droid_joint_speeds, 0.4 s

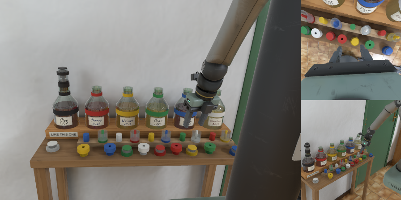R joints 12 23 11 128 6 17 -23, 484 2 877, 24 9 -97, 27 -96 -2, 54. Torso joints 497. Base. Camera -205 273 1228, 92 -14 -35, -13 -99 6

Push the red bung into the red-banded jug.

[-0.24, 0.43, 0.01, 0.03, -0.03, -0.66, 0.02, 0.51, 0.000, 0.000, 0.000, 0.000]
